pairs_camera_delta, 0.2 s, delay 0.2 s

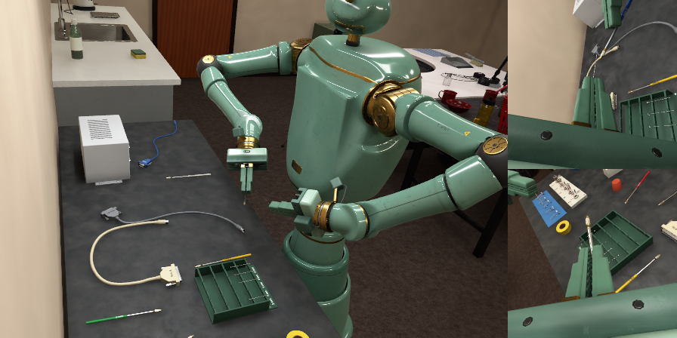R -21 54 1127, -3 84 -54, -100 2 8, 3. L 52 92 995, -80 -8 59, 34 75 57, 0. Camera 816, 11 -87 -49

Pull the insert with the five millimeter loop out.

R: position x=-41 y=+38 z=+13 rotation rx=+1.8 ry=+15.4 rz=+10.1 grip=-3 | L: position x=-3 y=+21 z=+8 rotation rx=+11.8 ry=-8.7 rz=-9.6
